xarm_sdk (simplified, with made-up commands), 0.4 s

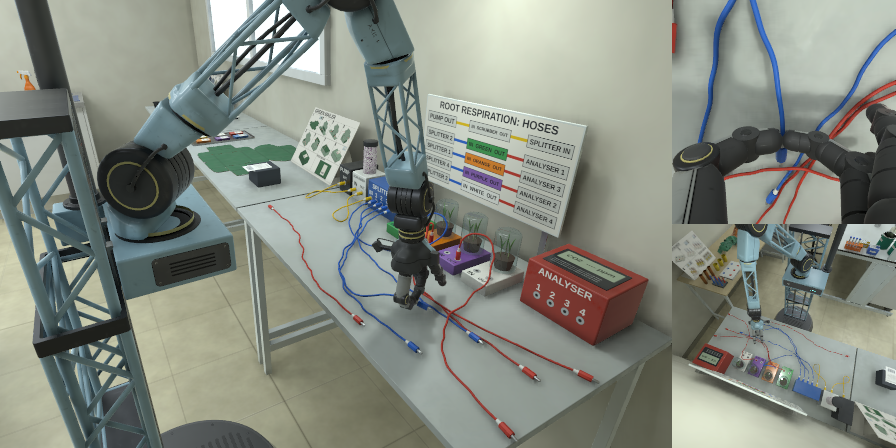R 582 -191 35, 9 -6 -99, 90 42 5, 0, tips 0 -14 158, 30 99 174, 0 8 160, -30 109 169. Base. Camera -23 -838 659, 46 78 -43, 86 -51 0
arm.set_servo_cartesian([582.1, -191.4, 35.0, 176.9, 5.1, 114.7])
arm.set_gripper_position(0)
arm.move_thumb(0.0, -13.8, 157.9)
arm.move_index(30.3, 99.1, 174.2)
arm.move_middle(0.0, 8.2, 160.3)
arm.move_ring(-30.3, 109.2, 169.4)
base.move(0.0, 0.0, 0.0)

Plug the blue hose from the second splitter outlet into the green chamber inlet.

arm.set_servo_cartesian([587.8, -142.2, 58.7, 167.2, -4.7, 100.2])
arm.move_thumb(0.0, -8.0, 154.9)
arm.move_index(30.3, 95.9, 176.1)
arm.move_middle(0.0, -1.7, 154.3)
arm.move_ring(-30.3, 104.2, 172.6)
